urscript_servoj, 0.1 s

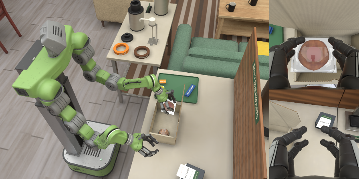R joints 17 30 2 119 66 -123 119, 650 -269 262, 80 17 -58, 21 -98 0, 30, tips 18 -23 147, 18 22 146, -18 22 146, -18 -23 146. L joints -11 10 59 53 30 -109 134, 686 99 156, 54 -2 -84, -3 -100 0, 51, tips 19 39 147, 18 -28 145, -18 -56 147, -18 55 147. Torso joints 603. Base. Camera 771 -825 1477, -21 59 -78, 97 25 -7
servoj([0.2999, 0.5234, 0.0384, 2.0727, 1.1590, -2.1480, 2.0695]) # right
rq_move(195) # right
set_thumb([0.018, -0.023, 0.147]) # right
set_index([0.018, 0.022, 0.146]) # right
set_middle([-0.018, 0.022, 0.146]) # right
set_ring([-0.018, -0.023, 0.146]) # right
servoj([-0.1989, 0.1793, 1.0253, 0.9283, 0.5203, -1.9036, 2.3306]) # left
rq_move(153) # left
set_thumb([0.019, 0.039, 0.147]) # left
set_index([0.018, -0.028, 0.145]) # left
set_middle([-0.018, -0.056, 0.147]) # left
set_ring([-0.018, 0.055, 0.147]) # left
set_torso([0.603])
set_base([0.000, 0.000, 0.0000])

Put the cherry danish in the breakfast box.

servoj([0.2992, 0.5192, 0.0504, 2.0664, 1.1603, -2.1498, 2.0712]) # right
rq_move(194) # right
set_index([0.018, 0.023, 0.146]) # right
set_middle([-0.018, 0.023, 0.146]) # right
servoj([-0.2566, 0.2161, 0.9372, 0.9171, 0.4532, -1.8453, 2.3774]) # left
set_index([0.018, -0.027, 0.145]) # left
set_middle([-0.018, -0.041, 0.148]) # left
set_ring([-0.018, 0.041, 0.148]) # left
